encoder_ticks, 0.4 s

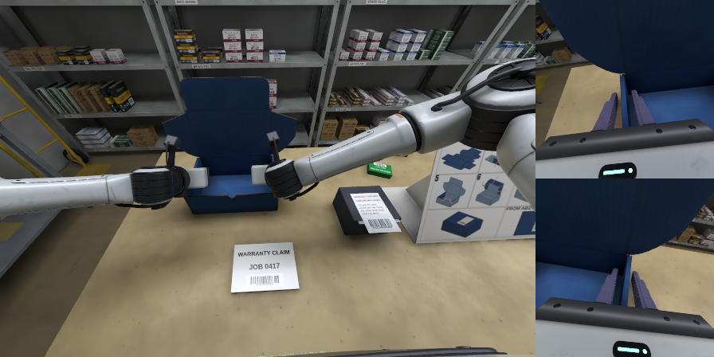R joints 102 16 -121 106 -143 69 -69, 585 -46 45, 78 1 -63, 2 -100 0, 32. L joints 87 48 -106 118 -154 67 -89, 581 194 45, 78 1 -63, 2 -100 0, 32. Torso joints 279. Base. Camera 151 -5 450, 70 -4 -72, -6 -100 0
3204,2228,671,3259,425,2829,1267,32,3043,2594,842,3392,301,2814,1037,32,279,0,0,2048

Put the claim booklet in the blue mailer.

3205,2226,667,3260,423,2828,1272,32,3048,2592,832,3392,298,2811,1045,32,288,0,0,2048
